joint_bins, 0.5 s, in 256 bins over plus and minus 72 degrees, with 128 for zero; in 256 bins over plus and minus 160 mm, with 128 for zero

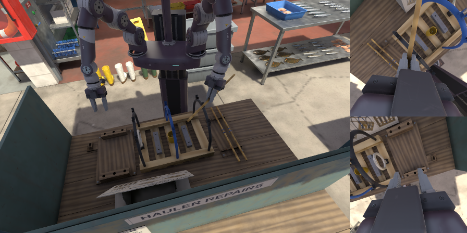R joints 22 38 2 117 -120 -12 89, 475 -315 333, 34 6 -94, 18 -98 1, 48. L joints 28 27 3 135 -101 -20 42, 385 278 354, 32 -20 -93, -55 -83 -1, 11. Torso joints 909. Base. Camera 1114 207 1033, -65 -11 -75, -11 99 -5

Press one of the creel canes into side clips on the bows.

128 128 128 128 128 128 128 131 91 116 143 133 157 130 105 0 128 128 128 128
